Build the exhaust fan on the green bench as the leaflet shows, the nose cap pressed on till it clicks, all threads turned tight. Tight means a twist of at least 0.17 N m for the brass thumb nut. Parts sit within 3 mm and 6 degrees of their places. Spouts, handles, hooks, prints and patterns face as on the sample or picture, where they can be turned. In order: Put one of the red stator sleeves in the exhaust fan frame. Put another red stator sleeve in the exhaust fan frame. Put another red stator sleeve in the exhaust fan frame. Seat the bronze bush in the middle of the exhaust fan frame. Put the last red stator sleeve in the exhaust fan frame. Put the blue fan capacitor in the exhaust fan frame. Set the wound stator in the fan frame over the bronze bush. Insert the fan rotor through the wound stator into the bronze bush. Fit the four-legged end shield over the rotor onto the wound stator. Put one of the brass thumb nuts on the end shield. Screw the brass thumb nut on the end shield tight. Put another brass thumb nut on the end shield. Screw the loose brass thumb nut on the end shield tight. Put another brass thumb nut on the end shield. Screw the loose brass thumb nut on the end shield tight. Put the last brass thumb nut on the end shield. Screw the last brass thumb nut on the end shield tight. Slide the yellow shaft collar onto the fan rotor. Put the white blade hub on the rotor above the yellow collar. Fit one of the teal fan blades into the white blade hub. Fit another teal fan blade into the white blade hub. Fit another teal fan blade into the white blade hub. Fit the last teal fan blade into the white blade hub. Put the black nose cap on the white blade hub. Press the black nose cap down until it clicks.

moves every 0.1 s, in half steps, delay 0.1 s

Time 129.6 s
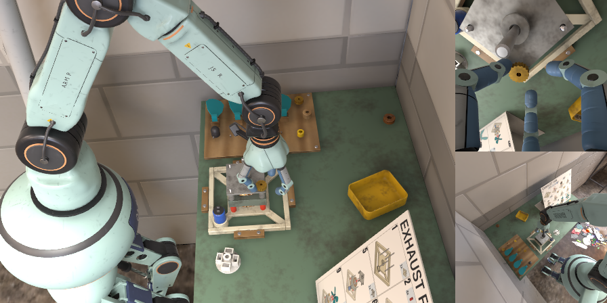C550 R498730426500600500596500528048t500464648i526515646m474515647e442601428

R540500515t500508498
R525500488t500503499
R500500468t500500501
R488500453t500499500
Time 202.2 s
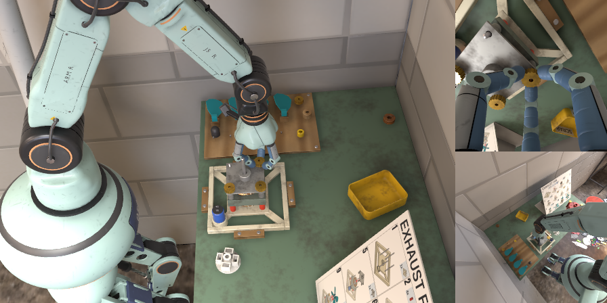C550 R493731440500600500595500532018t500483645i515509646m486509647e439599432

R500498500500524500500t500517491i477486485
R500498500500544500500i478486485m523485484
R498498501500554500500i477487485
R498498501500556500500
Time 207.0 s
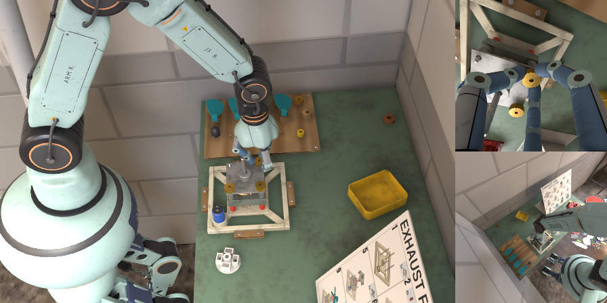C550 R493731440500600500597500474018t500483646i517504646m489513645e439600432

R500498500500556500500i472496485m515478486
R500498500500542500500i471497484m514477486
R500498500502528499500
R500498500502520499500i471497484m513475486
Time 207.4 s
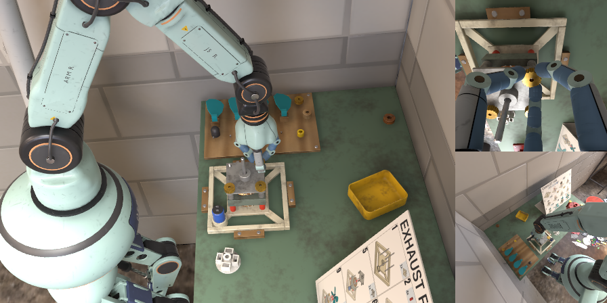C550 R493731439500600500584500446018t500483646i517505646m490513645e439599432

R500500500498494501500
Rt501517491i471497484m512474486
hold
hold
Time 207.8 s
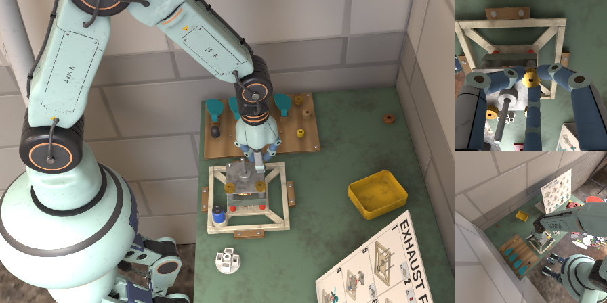C550 R493731439499600500586500449018t500483646i514508646m488511645e440600432

Rt501518491i474494485m512474486
Rt500511495i485495492m510486492
R498498501t500502499i497499499m502497499
R498496501t500498500i501501500m499501500
R498496501t500496500i503502500m496501500
R500496500t500495500i503502500m495501500
hold
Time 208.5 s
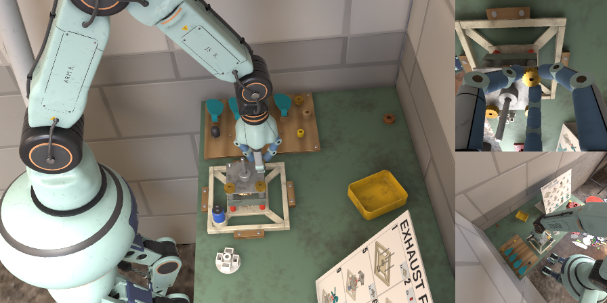C550 R493730440499600500586500448024t500480646i518509646m486514646e439599432

Rt500499500
Rt500499500i502502500m497500500
R500500500m496499500
R500492500t500498500i502502500m496499500
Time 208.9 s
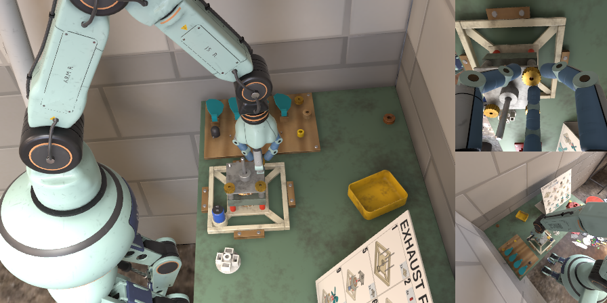C550 R493730439499600500585500448030t500477646i520511646m482514646e439599432

R500470500
R500444500m498499500
R498418501
R505416513500492500500
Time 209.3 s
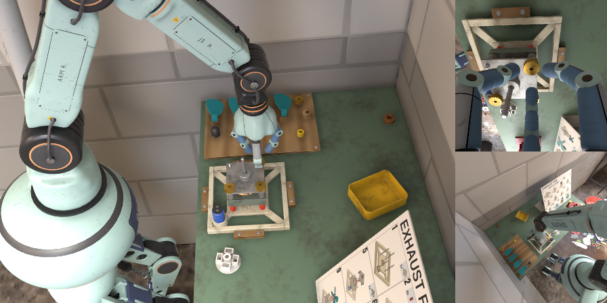C550 R493718440500600500585500448033t500475646i521512647m479513646e431595431

R517442543500472500500
R529474570497452499500
R537502584497440499500
R536520587499436498500
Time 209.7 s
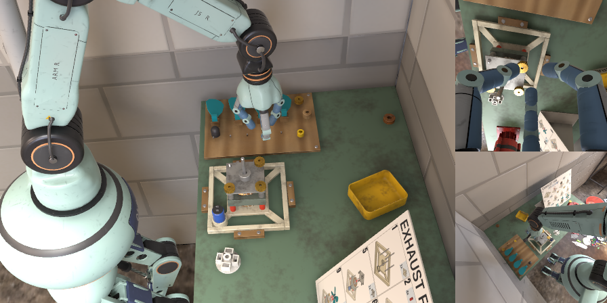C550 R499711453501600498597499477033t500475646i521512647m479512646e431596434

R534524581499436498500
R532524576499436498500
R529526570501438497500
R527528569501438497500
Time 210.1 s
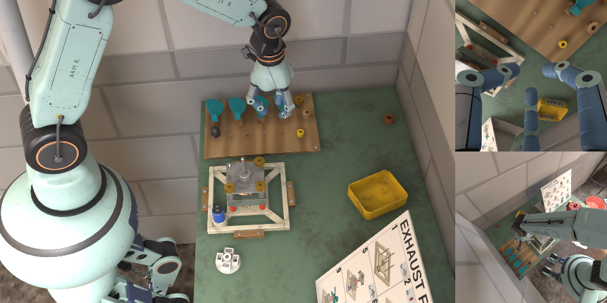C550 R506717470502600499597498526033t500475646i521512647m479512646e440602442

R526528567501436497500
R529530568500436496500
R529532568500438496500
R529534570501436497500
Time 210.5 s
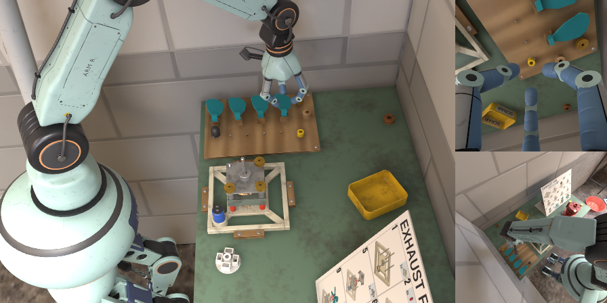C550 R512723485505600500574496568033t500475646i521512647m479512646e447609450

R530538572503436497500
R532544576503438497500
R532548578501442497500
R528552566501450497500
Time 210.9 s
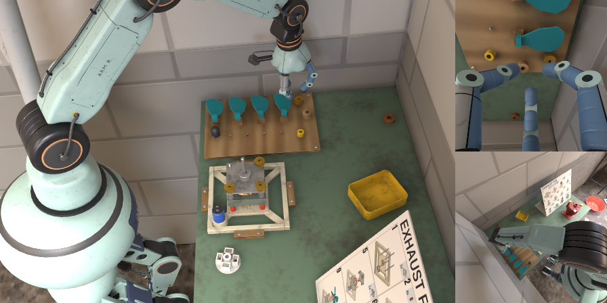C550 R519732501505600503535495593033t500475646i521512647m479512646e455621459

R519550542502468499500
R508540516502486499500
R501520504
hold
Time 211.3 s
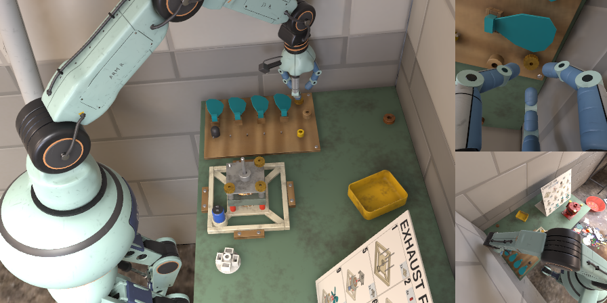C550 R521741507504600505520494598033t500475646i521512647m479512646e459628463

hold
hold
R502508499507498506500
R502520499511496513500
